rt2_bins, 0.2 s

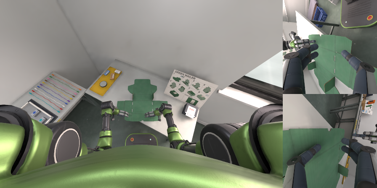R 344 -68 41, -14 83 -55, -10 54 84, 52, tips 0 -31 144, 12 38 146, -12 38 146. L 338 157 93, -12 -70 -71, 12 70 -71, 60, tips 0 39 145, 12 -38 146, -12 -38 146. Base. Head 0 62. Camera 95 -1 992, 47 0 -88, 0 -100 0

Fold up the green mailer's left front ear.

0 128 128 128 128 128 128 123 128 126 128 128 128 128 128 128 128 129 130 118 128 127 127 134 128 128 128 128 128 128 128 128 128 128 128 128 128 128
